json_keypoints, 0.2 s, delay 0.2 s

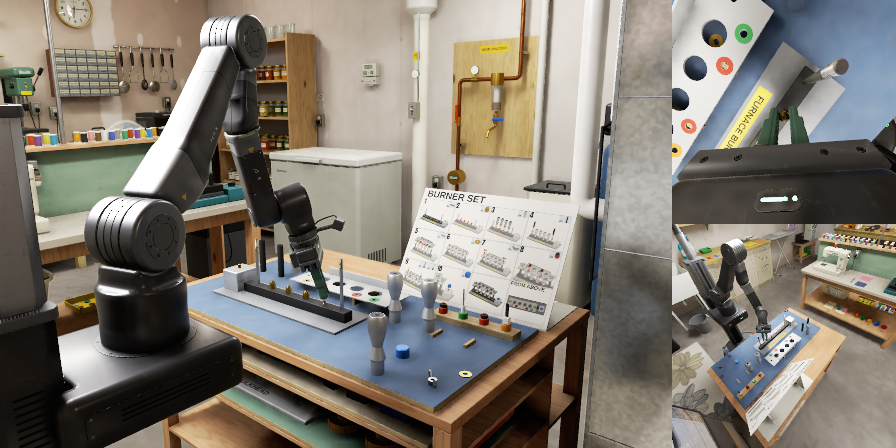R 519 29 76, 20 -22 -96, -75 -66 0, 14. Base. Camera -365 -853 524, 71 67 -22, 68 -73 -2
{"arm": {"points": [495.9, 55.3, 190.8, 532.0, 40.1, 76.2, 506.9, 17.8, 76.1]}, "base": [0.0, 0.0, 0.000]}

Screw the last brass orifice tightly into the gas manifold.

{"arm": {"points": [497.2, 55.7, 186.1, 531.9, 39.3, 71.4, 509.6, 19.5, 71.4]}}
